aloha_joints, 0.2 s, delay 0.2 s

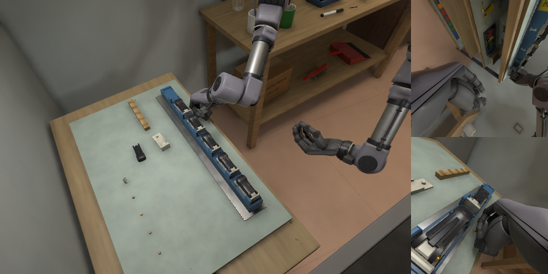R joints -28 2 86 -33 -80 132, 143 -395 18, 2 -5 -100, -47 -88 3, 0, tips 15 40 108, 21 51 109, 5 44 68, -11 40 60, -27 37 55. L joints -6 -9 46 63 -86 21, 100 -61 41, -45 -80 40, -11 50 86, 10, tips 15 -34 124, 22 -59 125, 5 -59 125, -12 -60 122, -31 -61 110. Torso joints 661. Base. Camera 716 -111 707, -56 -27 -78, -37 93 -5
[-0.109, -0.161, 0.797, 1.098, -1.501, 0.369, 0.10, 0.015, -0.034, 0.124, 0.022, -0.059, 0.125, 0.005, -0.059, 0.125, -0.012, -0.060, 0.122, -0.031, -0.061, 0.110, -0.482, 0.033, 1.506, -0.580, -1.392, 2.302, 0.00, 0.015, 0.040, 0.108, 0.021, 0.051, 0.109, 0.005, 0.044, 0.068, -0.011, 0.040, 0.060, -0.027, 0.037, 0.055, 0.661, 0.000, 0.000, 0.000]

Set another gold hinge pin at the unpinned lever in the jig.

[-0.109, -0.161, 0.796, 1.098, -1.501, 0.369, 0.10, 0.015, -0.035, 0.124, 0.022, -0.059, 0.125, 0.005, -0.059, 0.125, -0.012, -0.060, 0.122, -0.031, -0.061, 0.110, -0.489, 0.033, 1.525, -0.579, -1.401, 2.296, 0.00, 0.016, 0.042, 0.108, 0.021, 0.049, 0.108, 0.005, 0.044, 0.067, -0.011, 0.041, 0.059, -0.027, 0.038, 0.054, 0.661, 0.000, 0.000, 0.000]
